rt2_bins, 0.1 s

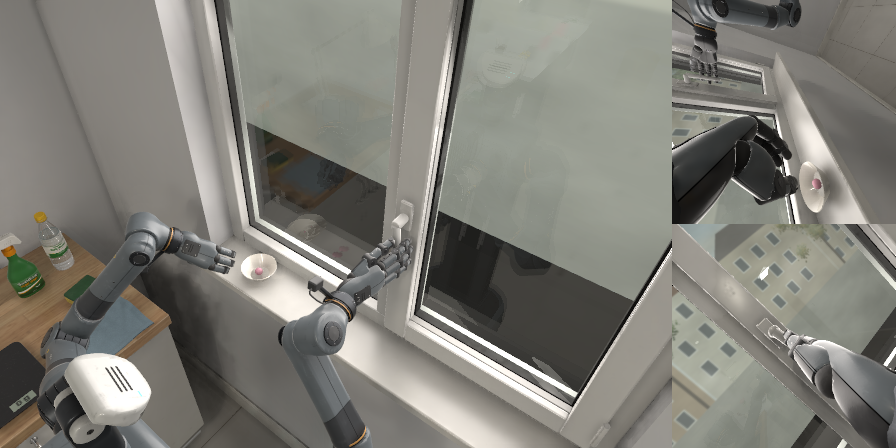R 615 -80 369, 69 72 -5, 72 -69 7, 26, tips 58 103 73, 33 142 98, 6 150 105, -22 144 97. L 526 299 143, 61 8 -79, -20 98 -6, 23, tips 17 -27 124, 25 -67 125, 6 -66 125, -14 -66 121. Camera -2 -515 1127, 57 46 -68, 63 -78 0

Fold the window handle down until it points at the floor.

0 128 129 130 133 128 129 224 128 128 128 128 128 128 128 129 127 128 128 128 128 128 128 128 128 128 194 128 128 128 128 128 128 128 128 128 128 128 128
